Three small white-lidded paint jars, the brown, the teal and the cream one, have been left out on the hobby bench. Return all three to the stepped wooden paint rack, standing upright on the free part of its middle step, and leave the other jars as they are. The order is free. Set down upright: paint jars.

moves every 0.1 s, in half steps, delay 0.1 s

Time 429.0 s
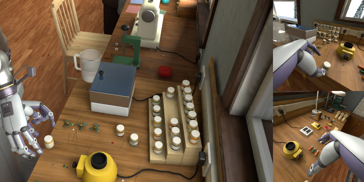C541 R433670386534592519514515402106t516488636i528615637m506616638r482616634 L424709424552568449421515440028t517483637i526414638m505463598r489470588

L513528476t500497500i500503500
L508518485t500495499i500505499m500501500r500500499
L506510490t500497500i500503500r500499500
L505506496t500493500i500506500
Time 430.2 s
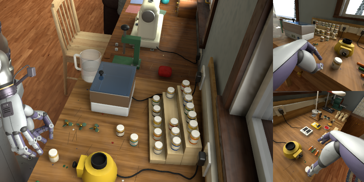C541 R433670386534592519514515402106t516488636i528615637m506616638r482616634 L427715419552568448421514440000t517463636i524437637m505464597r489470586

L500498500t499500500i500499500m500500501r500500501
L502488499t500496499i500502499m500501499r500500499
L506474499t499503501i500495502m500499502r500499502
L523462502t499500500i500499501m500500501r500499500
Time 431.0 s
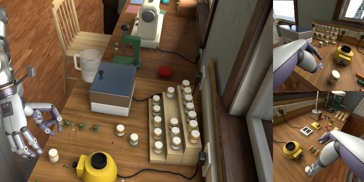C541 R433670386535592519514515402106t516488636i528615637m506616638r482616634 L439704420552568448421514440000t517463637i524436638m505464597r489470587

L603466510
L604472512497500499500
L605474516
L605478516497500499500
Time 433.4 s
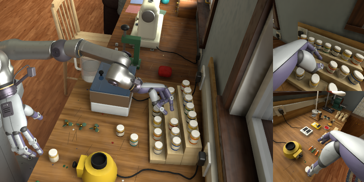C541 R433670386534592519514515402106t516488636i528615637m506616638r482616634 L544694446553564444421512440000t517464637i524435638m505464598r489469588

R496500487 L485496487t499501500i500498500
R491500469 L465490475t500507500i501492500
R486500453 L446484462t500512500i501487500
R487500446 L431488458t500516500i502484500
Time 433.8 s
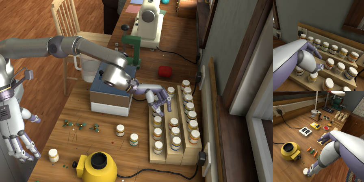C541 R432671382534592519514515402106t516488636i528615637m506616638r482616634 L540692442553563443421512440005t517468637i524429638m506464598r489469588

R486500449 L413490453t500513500i501488500
R488500457 L405492455503502501500
R491498467 L399496456
R495498476 L398500459503502501500
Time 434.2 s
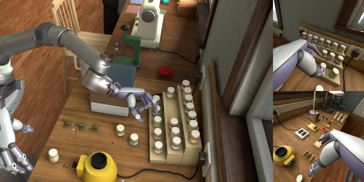C541 R429671372534592519514515402106t516488636i528615637m506616638r482616634 L521690432552563443420513441027t517483637i526415639m506464598r489469588

R498500487 L395504462503502501500
L396508464504502503500
L395510467505502502500
L396512468
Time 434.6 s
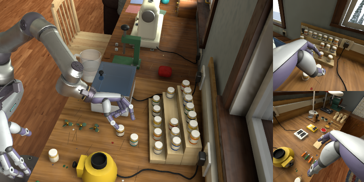C541 R429670370534592519514515402106t516488636i528615637m506616638r482616634 L498692424551565443419513443027t517483637i526415639m506464598r489469588

L394514469503502501500
L394516469503502501500
L394518469503502501500
L397518470503502501500
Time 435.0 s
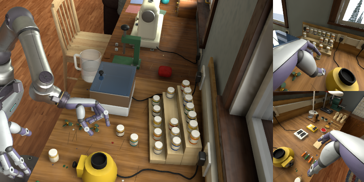C541 R429670370534592519514515402106t516488636i528615637m505616638r482616634 L475695417550566444418515444027t517483637i526415639m505464598r489469588

L397520470504500503500
L397520470503500501500
L396520468
L398518469
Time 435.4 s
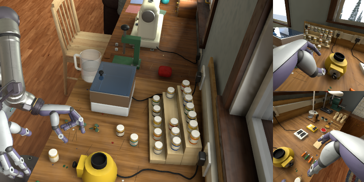C541 R429670370534592519514515402106t516488636i528615637m505616638r482616634 L452699411550566444418515445027t517483637i526415639m505464598r489469588

L414516473
L424514477
L442512481
L460508486
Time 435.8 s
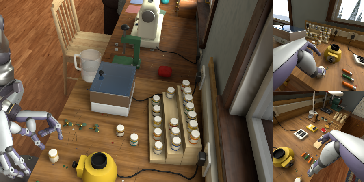C541 R429670370534592519514515402106t516488636i528615637m505616638r482616634 L433702405550567444418515445027t517483637i526415639m505464598r489469588

L478504491
L489502496
hold
hold
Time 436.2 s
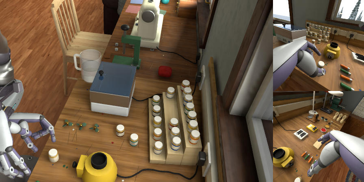C541 R429670370534592519514515402106t516488636i528615637m505616638r482616634 L429703404550567444418515445027t517483637i526415639m505464598r489469588

hold
L506512499
L513526498
L516536497502500499500
L519538498
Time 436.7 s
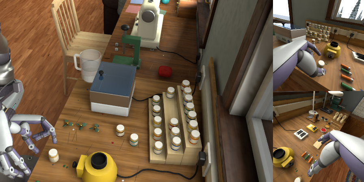C541 R429670370534592519514515402106t516488636i528615637m506616638r482616634 L430706404549567444418515445027t517483637i526415639m506464598r489469588

L519534498
L514528497t500497500i500501500
L508518498i500503500
L504510500t500495500i500504500
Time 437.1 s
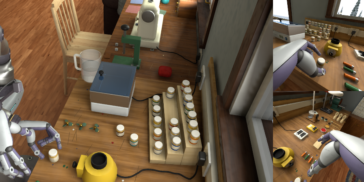C541 R429670370534592519514515402106t516488636i528615637m505616638r482616634 L434713403550567445418516445027t517483637i526415639m506464598r489469588

L503506501t500490500i499508500
Lt500488500i499512500
Lt500488500i499514500
Lt500499499i500503499
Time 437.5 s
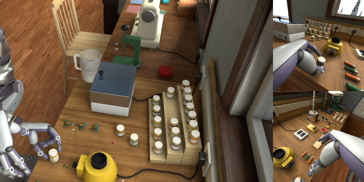C541 R429670370534592519514515402106t516488636i528615637m505616638r482616634 L435715403550567445418516445012t517473637i525424639m505464598r489469588

Lt500494498i499507497m500501497r500501498
Lt501487496i499513495m500502495r500502495
L500498500t502484495i499515495m500502495
L503488501t502483496i499516496m500502495r500501495
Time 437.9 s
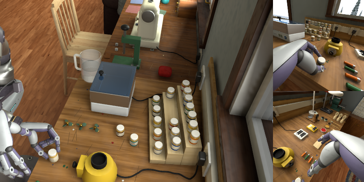C541 R429670370534592519514515402106t516488636i528615637m506616638r482616634 L435715403550567445418516445009t516472637i524426638m506465596r489470586

L508474503m500502495r500501495
L520458508m500502495r500501495
L531448514i499515495m500501495r500501495
L552444524m500501495r500501495
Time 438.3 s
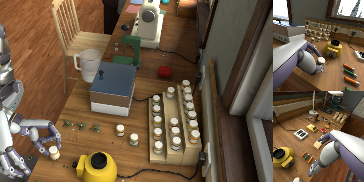C541 R429670370534592519514515402106t516488636i528615637m505616638r482616634 L437710404550567445418516445007t515471637i524427638m506467589r489472579

L572442534m500501495r500501495
L584450539498500501500t504483496m500501495r500500496
L587460542
L594468543497498499500m500500496r500499497
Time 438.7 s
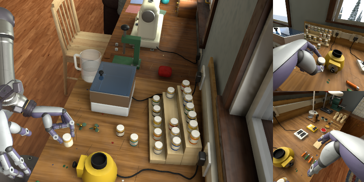C541 R429670370534592519514515402106t516488636i528615637m506616638r482616634 L451698410550567445418515445006t515471637i524427638m506469583r489473573

L595472540495498498500
L595476540495498498500
L597480540
L598486537497496499500
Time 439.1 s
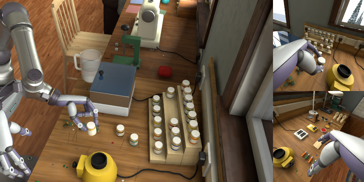C541 R429670370534592519514515402106t516488636i528615637m506616638r482616634 L472691420551565443419514444007t515471637i524427638m505469579r489472570

L599488539496496500500
L601490538496498500500
L601490538496498497500
L599494534496498497500
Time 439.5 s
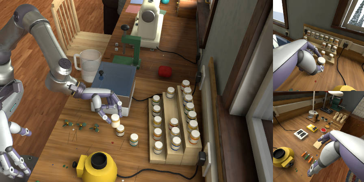C541 R429670370534592519514515402106t516488636i528615637m505616638r482616634 L494688428552564443420513442007t515471637i524427638m506469579r489472570

L601498533497498499500
L602502533497498499500
L602506531497500499500
L602512533497500499500
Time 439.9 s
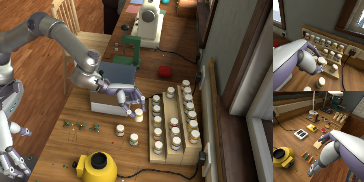C541 R429670370534592519514515402106t516488636i528615637m506616638r482616634 L516687435553562443421513440006t515471637i524427638m505469579r489472570

L598516532
L585520528
L566520521t505483496
L549518514
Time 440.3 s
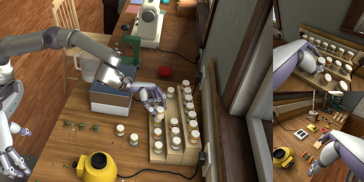C541 R429670370534592519514515402106t516488636i528615637m505616638r482616634 L537690443553562442421512440006t515471637i524427638m505469579r489472570

L534514510
L519508506
L508504503
hold
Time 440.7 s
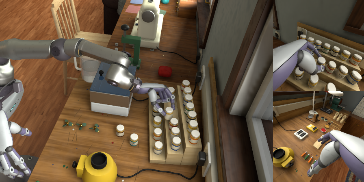C541 R429670370534592519514515402106t516488636i528615637m505616638r482616634 L545693445553562442421513440007t517471637i524427638m505469579r489472570

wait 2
L500500500
hold
L506504504
L512508506498500501500
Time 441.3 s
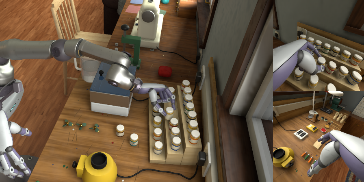C541 R429670370534592519514515402106t516488636i528615637m506616638r482616634 L545693445554562442421513440007t517471637i524427638m506469579r489472570

L512514506
L509512505
L505512502
L503508501t502487497i499511497
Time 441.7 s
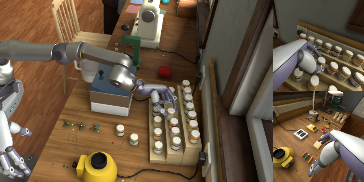C541 R429670370534592519514515402106t516488636i528615637m506616638r482616634 L547696446553561442421512440007t517471637i524427638m506469579r489472570

L500504500t501496499i500504499
L500504500t500501500i500499500
L500504500t499501500i500499500
Lt499502500i500499500
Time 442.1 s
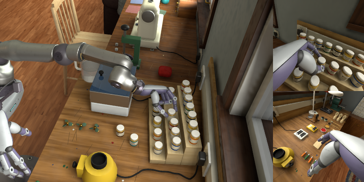C541 R429670370534592519514515402106t516488636i528615637m505616638r482616634 L547696446554561442421512440009t517472637i525426638m506469579r489472570

Lt499502500i500498500
Lt500506500i501495500m500500503r500500503
Lt500505500m500498510r500499510
Lt500503500i500498500m500498513r500499512
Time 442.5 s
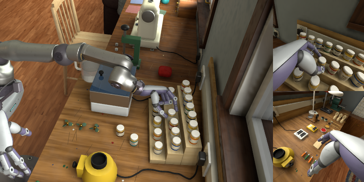C541 R429670370534592519514515402106t516488636i528615637m506616638r482616634 L547697446553561442421512440015t517477637i525421638m505469581r489472572

Lm500497512r500498510
Lm500497509r500498508
L498498501t500499500m500497506
L495492503r500499503
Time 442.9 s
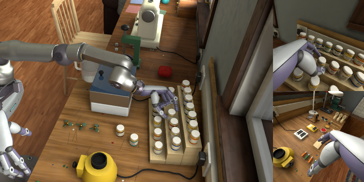C541 R429670370534592519514515402106t516488636i528615637m505616638r482616634 L547697446553561442421512440019t517479637i525421638m505465596r489470586

L487482506t500502500i500497500
L476470510503496501500t500506500i501494500m500500501r500500501
L460460504505494502500
L437458484506490504500
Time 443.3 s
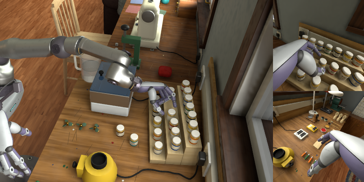C541 R429670370534592519514515402106t516488636i528615637m506616638r482616634 L543692448554562443422512439025t517482637i525416638m505464598r489469588

L419468466509486505500
L408482452512484506500
L404500449512484506500
L400514455512484506500
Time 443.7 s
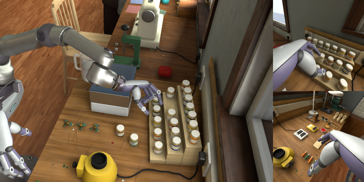C541 R429670370534592519514515402106t516488636i528615637m506616638r482616634 L526687441557567452428514432028t517484637i526415638m505464599r489469588

L398526467509484505500
L397536481507488505500
L404544491506492504500
L420546499
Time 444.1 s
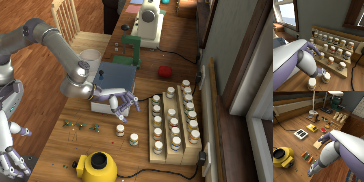C541 R429670370534592519514515402106t516488636i528615637m506616638r482616634 L504693435560570462434516427028t517484637i526415638m506464599r489469588

L436544500
L452536501502498504500
L465528501
L481518502
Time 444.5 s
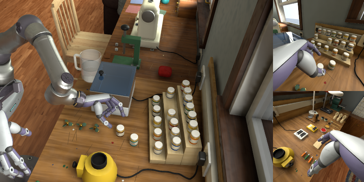C541 R429670370534592519514515402106t516488636i528615637m506616638r482616634 L491701435560571463435516426028t517484637i526415638m506464599r489469588

L491508500
L497504499500500500500
hold
hold
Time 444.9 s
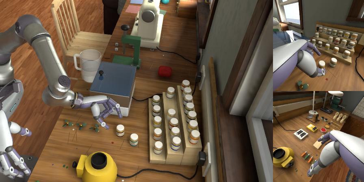C541 R429670370534592519514515402106t516488636i528615637m506616638r482616634 L489703435560572464435516426028t517484637i526415638m506464599r489469588

L502502499
L507512501
L515524504
L521534503
L521538503
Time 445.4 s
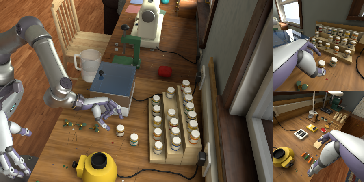C541 R429670370534592519514515402106t516488636i528615637m505616638r482616634 L491706435559572464435516426028t517484637i526415638m506464599r489469588

L519534502
L514528502t500497500i500503500
L509520500t500494500m500500499
L504510500t500490499i499508499m500501496r500501496
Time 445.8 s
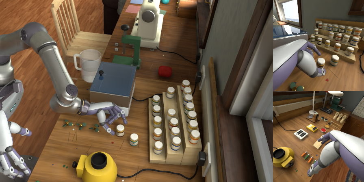C541 R429670370534592519514515402106t516488636i528615637m505616638r482616634 L495713436559572464435516426027t517483637i526415638m505464599r489469588

L502506499t500496500i500504500m500499500r500500501
L502504499t500493500i499507500m500500501r500500501
Lt500490500i499510500
Lt500489500i499511500m500500501
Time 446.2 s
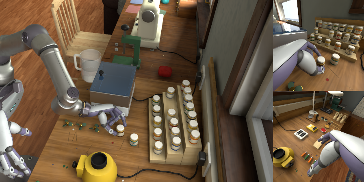C541 R429670370534592519514515402106t516488636i528615637m506616638r482616634 L496715436560572464435516426015t517475637i525422638m505464598r489470588

Lt500499499i500502499
Lt501494497i500507497m500501497r500501497
L500500500t501487496i499513495m500502495r500502495
L501488497t502486496i499514496m500502495r500501495
